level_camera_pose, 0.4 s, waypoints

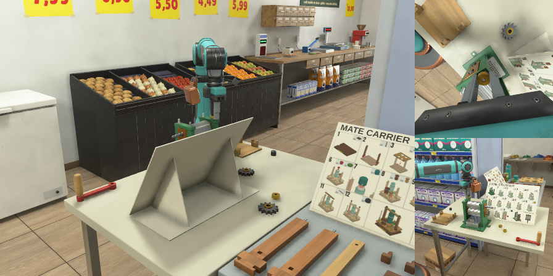R 28 366 1393, 0 100 0, 41 0 -91, 25. Base. Camera 1401, 0 31 95, 100 0 0
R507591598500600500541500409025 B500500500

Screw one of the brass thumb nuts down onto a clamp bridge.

R507591598500600499438499422000
